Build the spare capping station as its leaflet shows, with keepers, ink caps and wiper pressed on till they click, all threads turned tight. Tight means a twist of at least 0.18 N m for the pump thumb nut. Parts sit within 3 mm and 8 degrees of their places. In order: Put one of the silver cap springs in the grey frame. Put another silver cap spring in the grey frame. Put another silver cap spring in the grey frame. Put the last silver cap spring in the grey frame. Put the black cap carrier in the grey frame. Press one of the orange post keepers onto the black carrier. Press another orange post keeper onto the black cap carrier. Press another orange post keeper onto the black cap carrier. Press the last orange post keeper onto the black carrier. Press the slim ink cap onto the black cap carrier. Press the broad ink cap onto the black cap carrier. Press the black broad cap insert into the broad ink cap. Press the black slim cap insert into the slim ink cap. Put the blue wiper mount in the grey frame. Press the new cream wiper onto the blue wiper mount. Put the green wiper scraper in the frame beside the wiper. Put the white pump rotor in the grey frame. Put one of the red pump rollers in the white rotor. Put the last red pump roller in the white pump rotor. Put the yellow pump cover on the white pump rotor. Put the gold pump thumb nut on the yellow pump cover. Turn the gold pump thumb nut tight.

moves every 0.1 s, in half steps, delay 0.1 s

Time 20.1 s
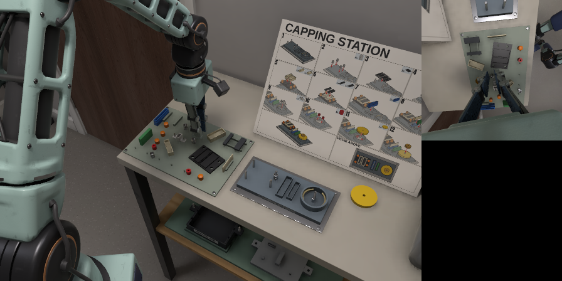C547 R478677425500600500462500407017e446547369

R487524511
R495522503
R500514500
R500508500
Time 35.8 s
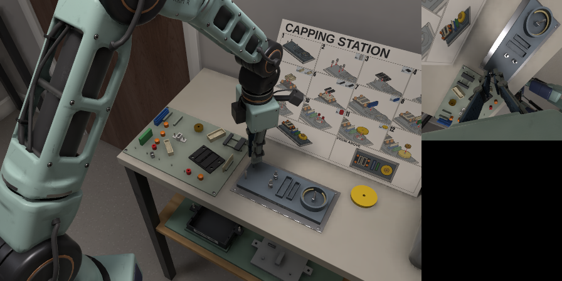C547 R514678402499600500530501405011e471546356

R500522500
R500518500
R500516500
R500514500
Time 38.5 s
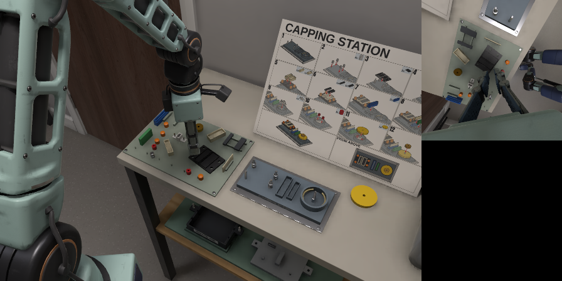C547 R472675410500600501508501400017e445538358

R409504521499514502500
R419508517500512500500
R440516513500508500500
R462522508499504502500
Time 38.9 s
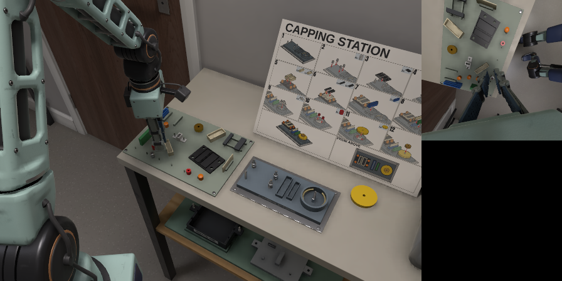C547 R453676414500600501498501400017e436539361

R482524505501502502500
R493520502
R498514499
R500508500
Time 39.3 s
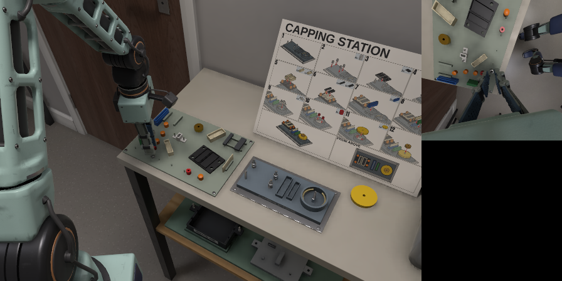C547 R449681415500600501496501400017e436541363

hold
R500502500
hold
hold
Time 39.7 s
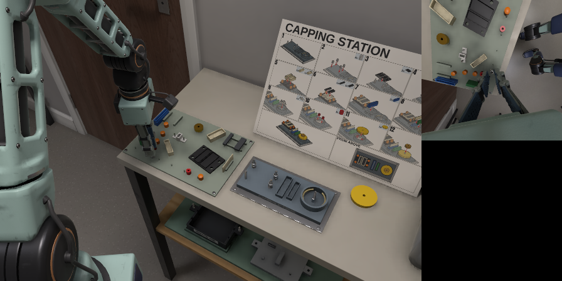C547 R449682415500600501496501400017e436541364

hold
R502508501
R502518501
R500520500
R499514502
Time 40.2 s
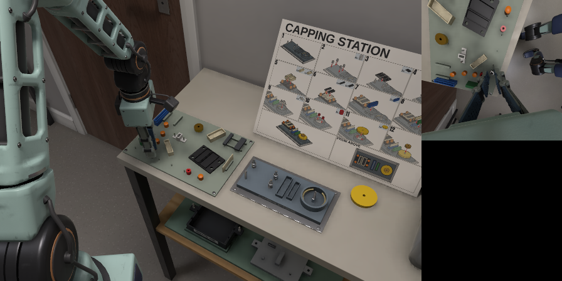C547 R450684415500600501496501400017e436543366

R500510500
R500508500
hold
hold
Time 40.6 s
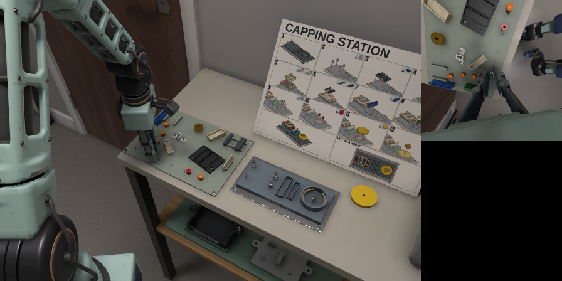C547 R450686415500600501496501400017e437544367

R500500500500500500491
hold
hold
hold
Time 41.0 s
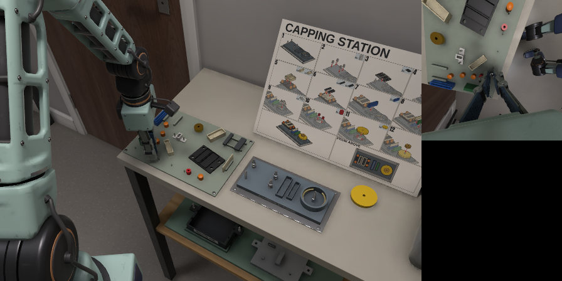C547 R450687415500600501496501400011e437544367

hold
R500500500500500500496
hold
R500500500500500500504
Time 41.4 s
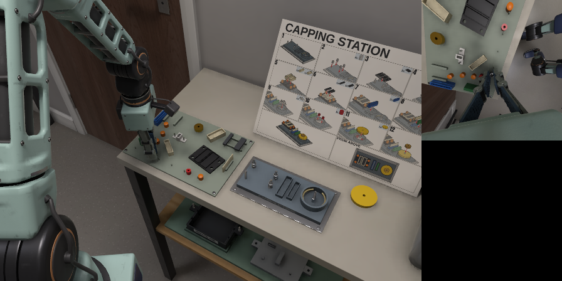C547 R450687415500600501496501400011e437544367

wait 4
R500482500
R502464499
R519448493
R540442484
